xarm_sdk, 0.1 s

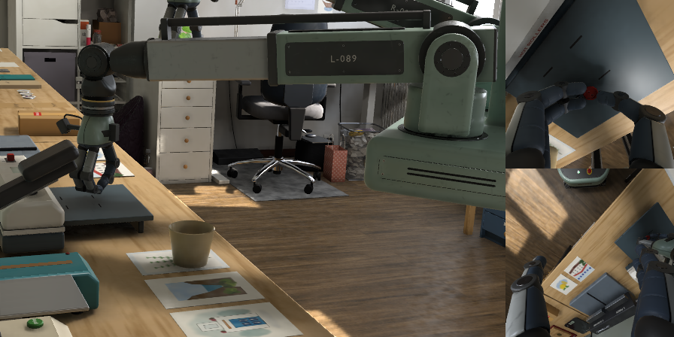R 612 31 306, 0 0 -100, 0 100 0, 126, tips 0 -75 146, 12 74 147, -12 74 147. L 657 276 55, 0 0 -100, 0 -100 0, 13, tips 0 18 130, 12 -13 131, -12 -12 131. Camera -162 1583 486, 35 -91 -24, -92 -38 6
right.set_servo_cartesian([611.9, 31.2, 305.8, -180.0, 0.1, 180.0])
right.set_gripper_position(850)
right.move_thumb(0.0, -74.9, 145.6)
right.move_index(11.5, 73.6, 146.7)
right.move_middle(-11.5, 73.6, 146.7)
left.set_servo_cartesian([657.2, 275.5, 55.3, -180.0, -0.1, 0.0])
left.set_gripper_position(87)
left.move_thumb(0.0, 17.6, 129.7)
left.move_index(11.5, -12.6, 131.4)
left.move_middle(-11.5, -12.3, 130.8)

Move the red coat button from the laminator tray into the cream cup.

right.set_servo_cartesian([611.8, 31.2, 305.9, -180.0, 0.1, 180.0])
left.set_servo_cartesian([656.9, 275.8, 76.0, -180.0, -0.1, 0.0])
left.set_gripper_position(0)
left.move_thumb(0.0, 13.5, 127.7)
left.move_index(11.5, -9.3, 129.3)
left.move_middle(-11.5, -10.1, 129.1)
